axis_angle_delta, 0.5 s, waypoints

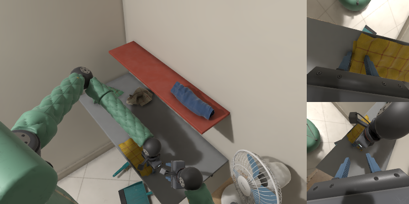R 563 57 158, 3 65 -76, 48 66 58, 49. L 551 181 13, -1 3 -100, -6 100 3, 39. Base. Camera 208 -330 1164, 39 57 -72, 82 -57 0

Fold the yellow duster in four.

right position: 0.0 0.0 0.0
left position: 0.6 0.1 -0.2; rotation: -0.95 -0.16 -0.27 0.4
base: 0.0 0.0 0.0
